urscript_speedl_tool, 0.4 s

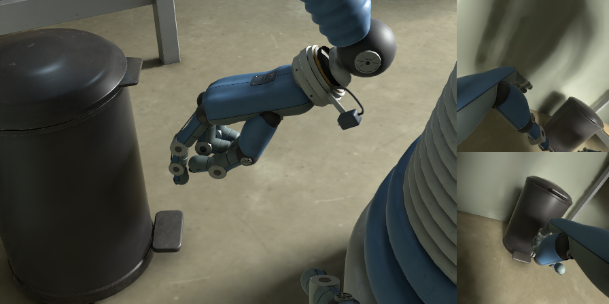R -53 694 826, -29 96 -4, -94 -28 21, 0, tips 39 114 163, 37 132 200, 9 54 115, -16 43 116. L -17 518 415, -49 35 80, 87 13 48, 154, tips 26 17 196, 37 -167 199, 7 -168 200, -22 -169 194. Camera 841, -3 61 79, 100 5 0

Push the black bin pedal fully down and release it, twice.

speedl(in_tool([0.002, 0.013, 0.069, 0.00, 0.00, -0.02]), a=5) # right
rq_move(255) # right
set_thumb([0.000, 0.000, 0.000]) # right
set_index([0.000, 0.000, 0.000]) # right
set_middle([0.000, 0.007, -0.011]) # right
set_ring([0.000, 0.007, -0.013]) # right
speedl(in_tool([0.000, 0.000, 0.000, 0.00, 0.00, 0.00]), a=5) # left
rq_move(0) # left
set_thumb([0.000, 0.000, 0.000]) # left
set_index([0.000, 0.000, 0.000]) # left
set_middle([0.000, 0.000, 0.000]) # left
set_ring([0.000, 0.000, 0.000]) # left
